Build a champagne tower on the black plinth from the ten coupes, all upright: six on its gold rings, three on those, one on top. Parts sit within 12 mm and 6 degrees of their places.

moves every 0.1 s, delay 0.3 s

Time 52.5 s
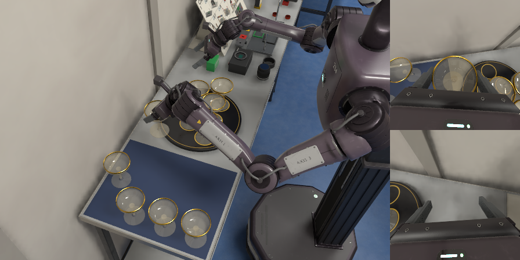C550 R497772582431572503505500600110e619732562 L462745477447576537557500582091e546721393

L509512549501495501500
L511514548501496500500e504492539
L513516545500497500500
L514516538500498500500
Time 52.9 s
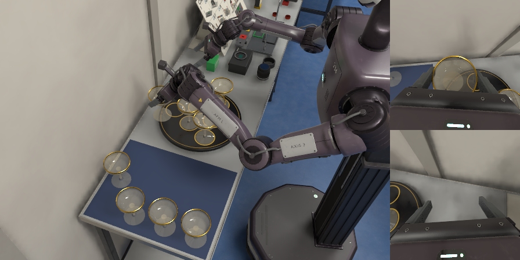C550 R497772582431572503505500600110e619732562 L463748497444576533552500586091e544717409

L513514529
L511512517
L507507508
L504503502
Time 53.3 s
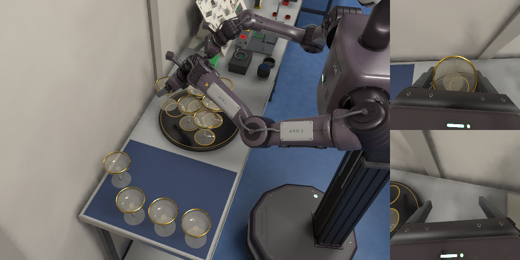C550 R497772582431572503505500600110e619732562 L469756519442576530547500588091e546713424

hold
L502499499
hold
hold
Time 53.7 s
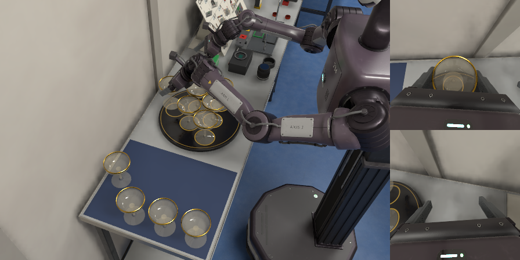C550 R497772582431572503505500600110e619732562 L471759523443576531547500588091e548712429

hold
hold
L502498497
hold
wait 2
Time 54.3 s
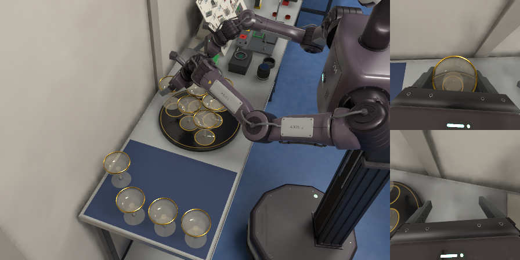C550 R497772582431572503505500600110e619732562 L471759523443576531547500588091e548712429

L505502498
L508506496
L508511495
L506513496
L504512497
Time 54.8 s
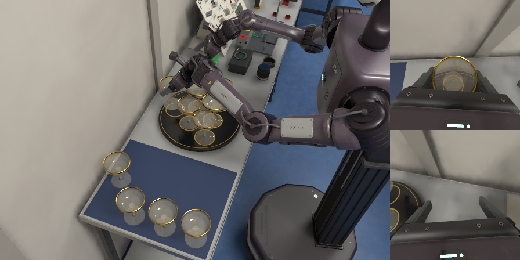C550 R497772582431572503505500600110e619732562 L471760523443576531547500588091e548713428

L503510498
L502506498
L502502499500500500512
hold
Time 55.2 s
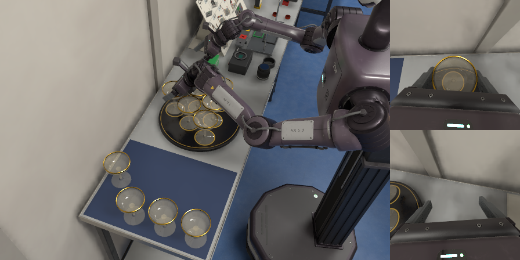C550 R497772582431572503505500600110e619732562 L474765521443576531547500588091e548716426

hold
hold
hold
hold
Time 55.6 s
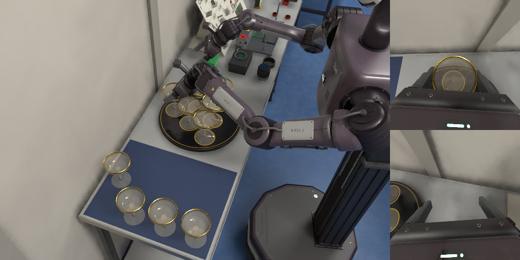C550 R497772582431572503505500600110e619732562 L474767521442576530547500588091e549716426

L501499498
hold
hold
hold
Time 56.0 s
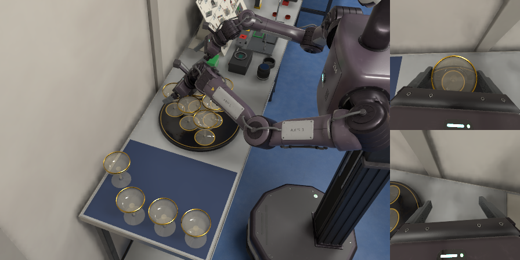C550 R497772582431572503505500600110e619732562 L474767522443576530547500588103e549716427

L503494498
L505488496
L508480494
L509473490501500500507
L506469481501499500500
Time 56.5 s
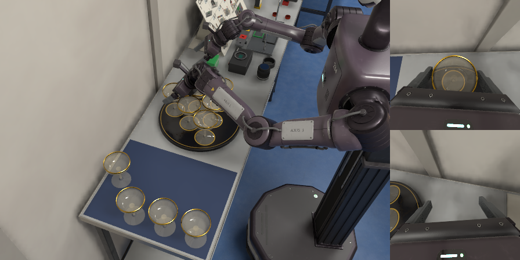C550 R497772582431572503505500600110e619732562 L474767521443576530547500588103e549716426

L500469471500498501500e500509482
L492474461500497501500
L486479454500496501500
L481484451500495501500
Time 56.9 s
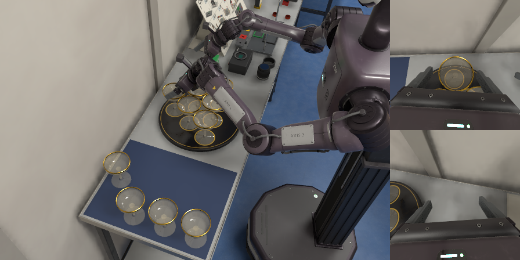C550 R497772582431572503505500600110e619732562 L477756517442576531547499588105e548718420

L478489451500494501500
L476494451501493502500
L476497451501493502500
L475500451501493502500e500501477
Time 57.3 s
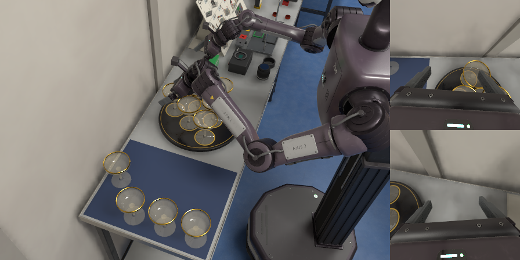C550 R497772582431572503505500600110e619732562 L471747498439575528542500591110e548722409

L474502452501493502500
L473506453500492502500
L472507454500492502500
L473509455501493502500
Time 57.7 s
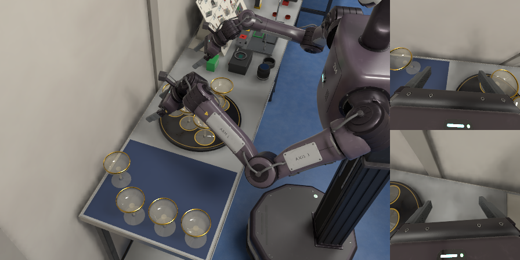C550 R497772582431572503505500600110e619732562 L460745477435573522532500595110e548723397

L473511455501494502500
L472513457500495502500
L473515459500496501500e498494492
L477515465e498495496
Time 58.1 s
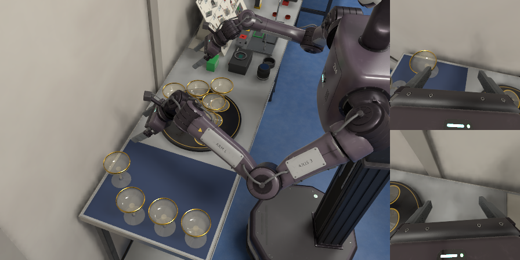C550 R497772582431572503505500600110e619732562 L448749457431571515521500598110e547722387

L482513473500499501500e497495499
L487509482500499501500
L493506490
L498502496
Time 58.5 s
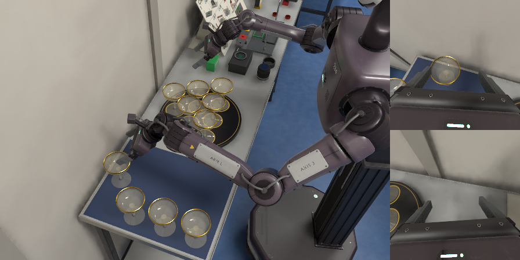C550 R497772582431572503505500600110e619732562 L436756440429570511515500599110e547719382

hold
hold
hold
L499505499
